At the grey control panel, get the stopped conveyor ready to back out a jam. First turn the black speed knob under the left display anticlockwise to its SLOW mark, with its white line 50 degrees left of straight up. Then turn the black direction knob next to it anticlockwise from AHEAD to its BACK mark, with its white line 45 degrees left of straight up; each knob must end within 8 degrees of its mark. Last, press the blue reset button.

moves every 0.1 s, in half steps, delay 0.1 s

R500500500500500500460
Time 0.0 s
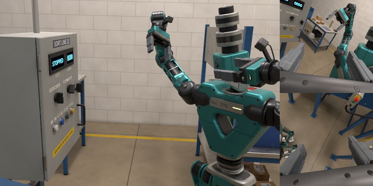C514 R522533555501573432423457453094e536546641 L569531475442507581577471557094e626595418

R489510502498498500460
R474524508496494499460
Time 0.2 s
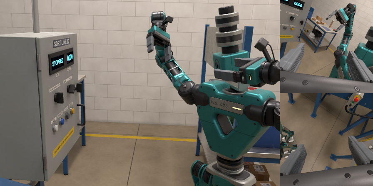C514 R522533555501573432423457453094e536546641 L570531475442507581577471557094e626595418

R460536512494494497500
R452542508493496495460
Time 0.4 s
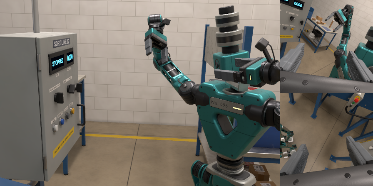C514 R519536556503572430424457452081e532550642 L570531475442507581577471557094e626595418

R450542506490496496460
R453538505490498496467e438580480
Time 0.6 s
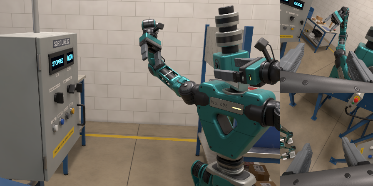C514 R513541557506569428424457452063e526558641 L569531475442507581577471557094e626595418

R460530500493502495500e478550496
R468524495493504495500e522508516
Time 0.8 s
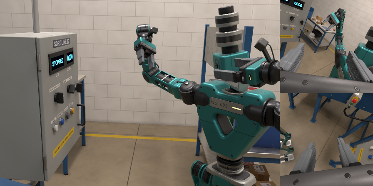C514 R508545557508566425423456453045e519567639 L569531475442507581577471557094e626596418

R472520496493506495500e541492525
R470520497493506495500e537494522
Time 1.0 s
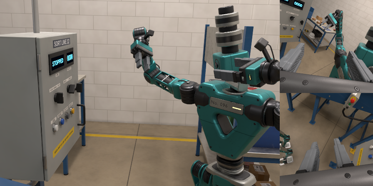C514 R505547557508564423422456456034e521569640 L570531475442507581577471557094e626595418

R468520497493506495500
R461524492491510492500
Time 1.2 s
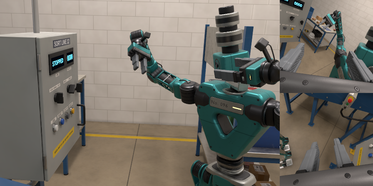C514 R501549556507561421420457459034e525568643 L569531475442507581577471557094e626595418

R435534477484520485500
R411540459477532478500
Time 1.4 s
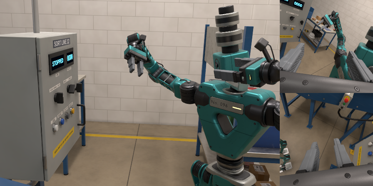C514 R496552555506557418416458465034e527568644 L570531475442507581577471557094e626595419

R404534444478544474500
R410524433480552471500
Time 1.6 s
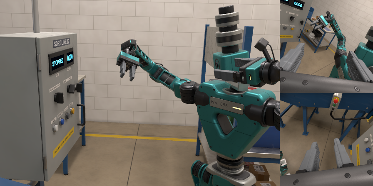C514 R485557550499550413409464481034e528568645 L569531475442507581577471557094e626595419

R418514428485556469500
R430508430488556472500e441514464
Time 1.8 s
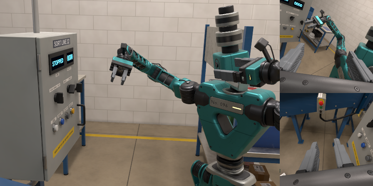C514 R476559542487545412403475502034e525567643 L569531475442507581577471557094e626595419

R442502434492554476500
R449496437493552479500
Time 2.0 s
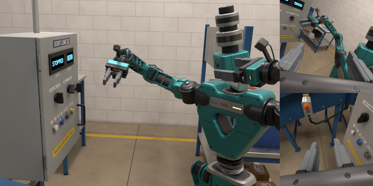C514 R469560535474544414404485522034e519569639 L569531475442507581577471557094e626595419

R449494439496556477500
R447492441495562479500e398558366
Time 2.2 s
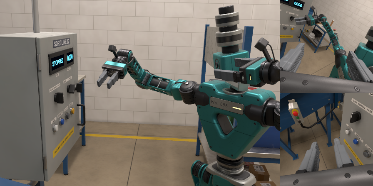C514 R463560528461546420409493540034e509575631 L570531475442507581577471557094e626595419

R450490443497566481500
R458488447499566484500
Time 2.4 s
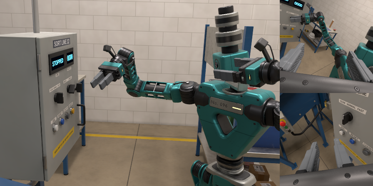C514 R457560521447548430421501561034e497582617 L569531475442507581577471557094e626595418

R461490451500564486500
R462494457502564488500
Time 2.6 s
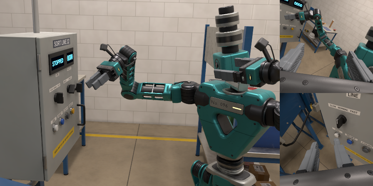C514 R453558516435552445438506578034e490582602 L569531475442507581577471557094e626595418

R465498464504566490500e483458390 Le500502500
R466500470505564493500e495440408
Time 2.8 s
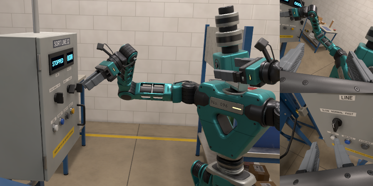C514 R449558511426556462459507591034e487579589 L569531475442507581577471557094e626595418

R469502481505558497500e503436432
R471504489506552499500e509444447
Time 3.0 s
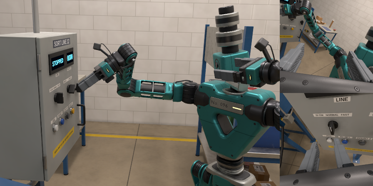C514 R445558508421558482482506598034e486573578 L569531475442507581577471557094e626595418

R476506496508538501500e508458461
R482508501508522503500e505472479
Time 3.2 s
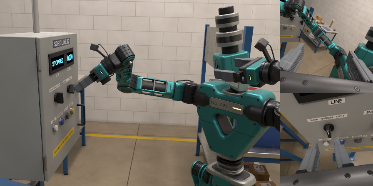C514 R442559507419559498500503600034e487566572 L569531475442507581577471557094e626596418

R488506502506510503500e503486492
hold
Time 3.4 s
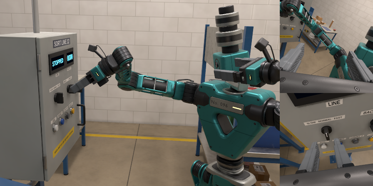C514 R440560507418557505507500600034e488563570 L569531475442507581577471557094e626595419

R500500500500500500500
hold
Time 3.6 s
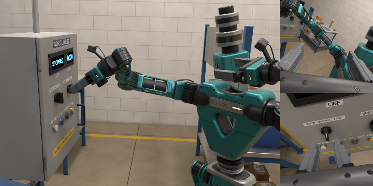C514 R440560507418557506507500600034e488562569 L569531475442507581577471557094e626596418

hold
hold
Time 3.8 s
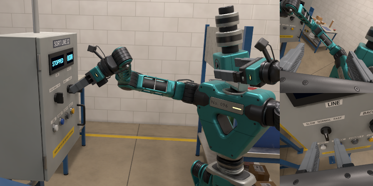C514 R440560507418557506507500600034e488563569 L569531475442507581577471557094e626595418

R486514500e499500506
R467526503e500496514
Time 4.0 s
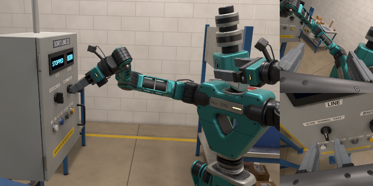C514 R439560507418557506507500600034e488563569 L569531475442507581577471557094e626595418

R455534505e499494516
R450538506e498500512
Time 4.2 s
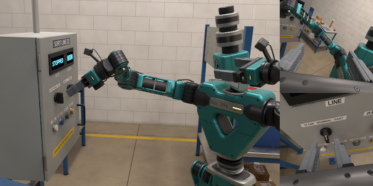C514 R435564508418557506507500600034e488562571 L569531475442507581577471557094e626596418

R459530503e498506510
R473520502500500500466
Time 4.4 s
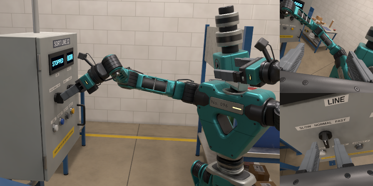C514 R430568508418557506508500600034e488562572 L569531475442507581577471557094e626595418

R488510502
hold
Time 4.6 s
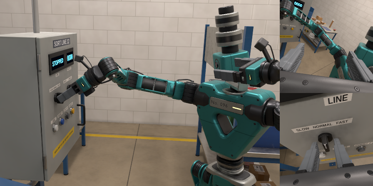C514 R427570508418557506508500600031e488563572 L569531475442507581577471557094e626595418

R500500500
hold
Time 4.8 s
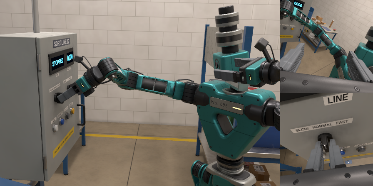C514 R427570509418557506507500600013e488563573 L569531475442507581577471557094e626595418

hold
R500500500502500500500
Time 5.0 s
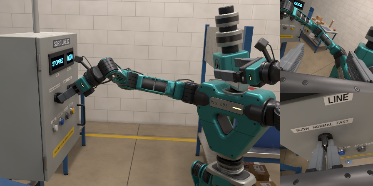C514 R427570508418557506507500600011e488563572 L569531475442507581577471557094e626595418

R500500500514500498500
R500500502529500499500
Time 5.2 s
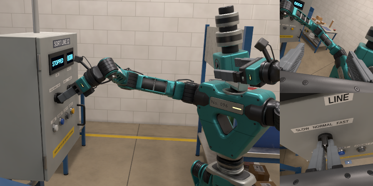C514 R427570508418557507507498600011e488563572 L569531475442507581577471557094e626595418

R500500500543500497500e510474461
R500500502553500496500e516462454
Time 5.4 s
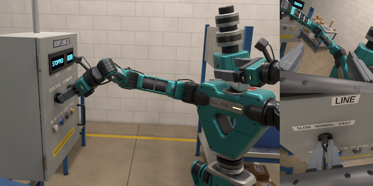C514 R427570509419557515507484599011e488562570 L569531475442507581577471557094e626595418

R500500502558500495500e520460451
R500498502558500495500
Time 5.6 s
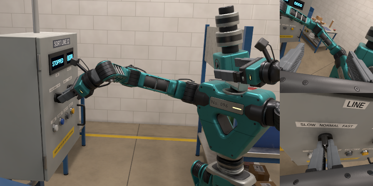C514 R427570509420553527507463593011e490558565 L570531475442507581577471557094e626595418

R500498502555500497500e520478451
R500498502551500496500
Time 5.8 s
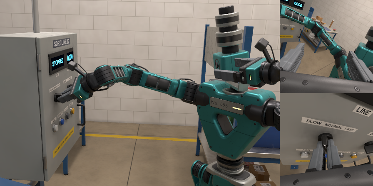C514 R427570509421548538506444582011e492555559 L569531475442507581577471557094e626595418

R500498502539500498500
R500498502527500498500
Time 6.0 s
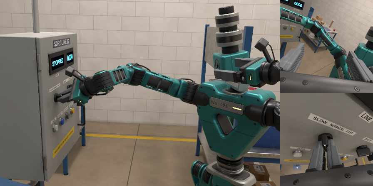C514 R427570509421541546505429570011e494553554 L569531475442507581577471557094e626595418

R500498502514500500500
hold
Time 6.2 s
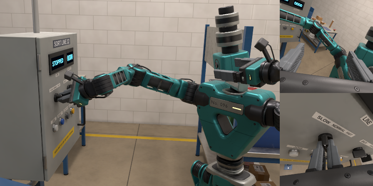C514 R427569509422537550504423564011e495553551 L569531475442507581577471557094e626595418

hold
R500498502502500500523
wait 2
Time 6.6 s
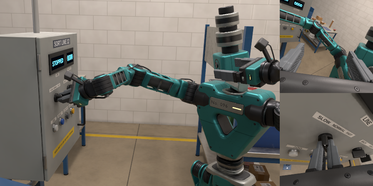C514 R427569509422537550504423564011e495553551 L569531475442507581577471557094e626595418

hold
hold
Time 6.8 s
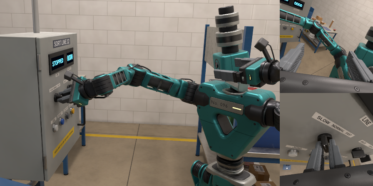C514 R427569509422537550505423564020e495553551 L569531475442507581577471557094e626595418

R500502498500500500500
R516502501496500501500e501486506
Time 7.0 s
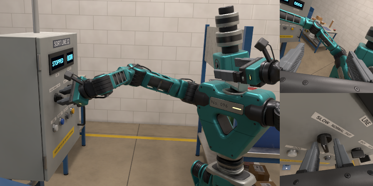C514 R427569509422537550505423564034e495553551 L569531475442507581577471557094e626595418

R541500507489500502500e501468529
R551498520475500504500e499460555
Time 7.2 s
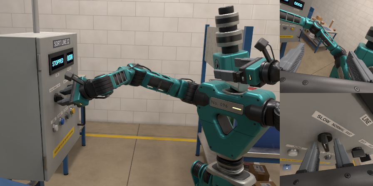C514 R428569509421537550505424565034e495552552 L569531475442507581577471557094e626595418

R548500532452500508500e491472582
R536502540440500510500e484492601
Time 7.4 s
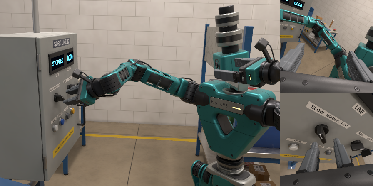C514 R434569511420539546506430571034e495547558 L570531475442507581577471557094e626596419

R528502543435500512500e483510605
R519500544435500512500e489518604
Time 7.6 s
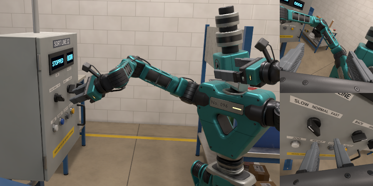C514 R438569515419545536508448585034e493546569 L569531475442507581577471557094e626595418

R513500545435500512500
R509500546435500512500
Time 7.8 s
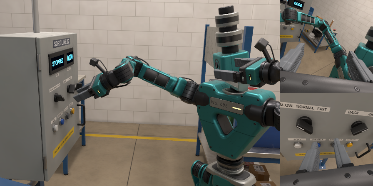C514 R441569520416549524510471595034e492548580 L569531475442507581577471557094e626596418

R505500545435500512500
R499500546435500512500
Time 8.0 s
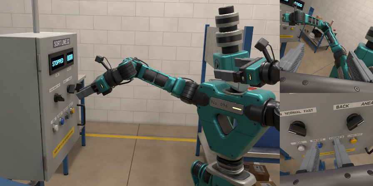C514 R442569525414549511511496599034e492552592 L569531475442507581577471557094e626596418

R494500548437500512500
R488502549438500510500
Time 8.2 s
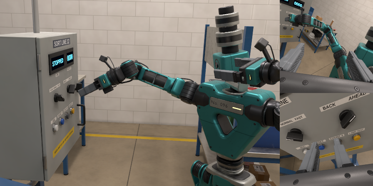C514 R442569531411547499510521597034e494558603 L569531475442507581577471557094e626596418

R480500547437500512500
R468500546445500511500
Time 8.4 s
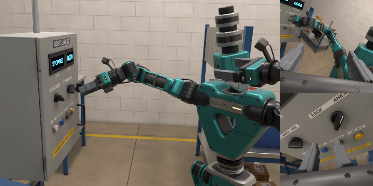C514 R441569536410541488509545589034e497564614 L569531475442507581577471557094e626596418

R457500540462500508500
R455500529479500505500
